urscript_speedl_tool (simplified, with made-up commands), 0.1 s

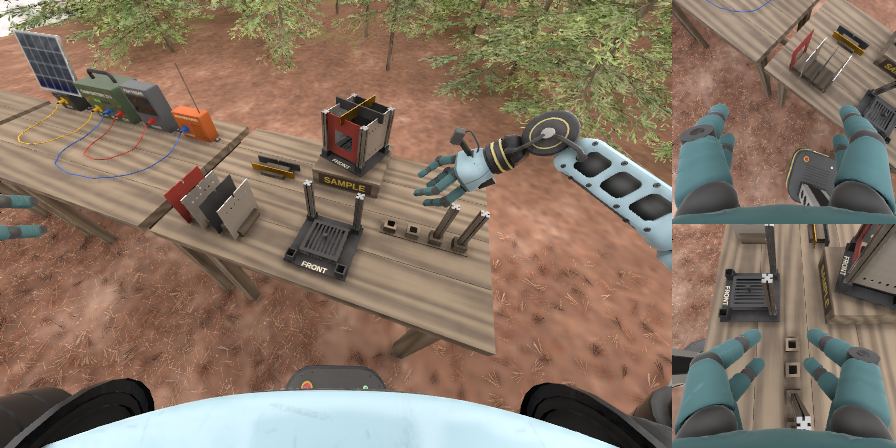R 212 370 384, -61 76 24, 35 -2 94, 47, tips 18 -31 131, 19 32 131, -19 31 131, -19 -31 131. L -439 214 149, -14 80 58, 95 -6 31, 112, tips 19 66 131, 19 -66 131, -19 -66 131, -19 66 131. Base. Camera 596, 0 80 60, 100 0 0

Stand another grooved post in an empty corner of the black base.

right: speedl(in_tool([-0.196, 0.057, -0.106, 0.04, -0.01, 0.00]), a=5)
right: rq_move(149)
right: set_thumb([0.000, 0.000, 0.000])
right: set_index([0.000, 0.000, 0.000])
right: set_middle([0.000, 0.000, 0.000])
right: set_ring([0.000, 0.000, 0.000])
left: speedl(in_tool([0.000, 0.000, 0.000, 0.00, 0.00, 0.00]), a=5)
left: rq_move(0)
left: set_thumb([0.000, 0.000, 0.000])
left: set_index([0.000, 0.000, 0.000])
left: set_middle([0.000, 0.000, 0.000])
left: set_ring([0.000, 0.000, 0.000])
set_base([0.000, 0.000, 0.00])
